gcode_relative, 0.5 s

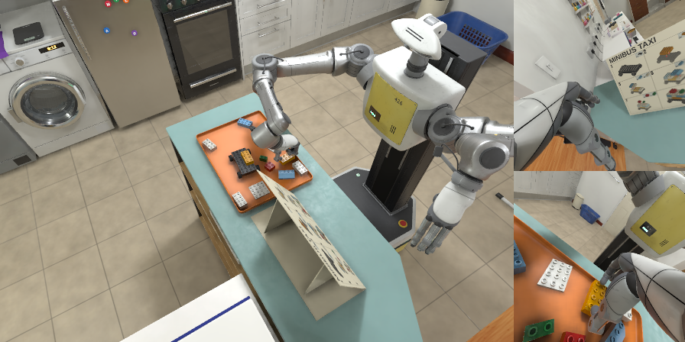R 501 -112 37, -3 0 -100, -100 -7 3, 28, tips 14 19 123, 17 79 123, 7 47 74, -11 44 66. L 425 460 290, 0 0 -100, -91 -42 0, 104, tips 9 10 133, 25 -112 135, 6 -113 135, -11 -113 131. Base. Camera 977 633 1089, -25 -55 -79, -88 47 -5

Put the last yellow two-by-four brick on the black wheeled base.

T1 G91 G1 X32.1 Y-11.1 Z65.3 A-0.1 B-0.2 C-17.3 S13.1
T1 M100 (thumb) -0.1 1.0 0.1
T1 M100 (middle) 0.0 0.1 -3.8
T1 M100 (ring) 0.0 1.0 -2.4
T2 G91 G1 X-0.1 Y0.0 Z0.0
